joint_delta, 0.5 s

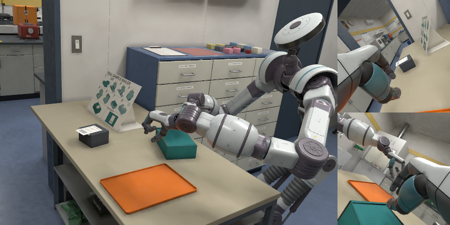R joints 49 32 -32 121 62 -37 -15, 654 47 153, 37 60 -71, 37 60 71, 20, tips 21 38 153, 30 78 154, 6 78 154. L joints 80 56 -49 91 99 -41 -31, 847 264 195, 32 -34 -88, -60 65 -47, 14, tips 22 -34 153, 23 -82 155, 9 -54 93. Torso joints 460. Base. Camera 1004 1537 759, -17 -93 -33, -99 14 9

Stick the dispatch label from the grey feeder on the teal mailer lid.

R500500500500501500500501t500499500i500500500m500500500 L500500500501499500501502t500501500i500499500m500500501 B528449454
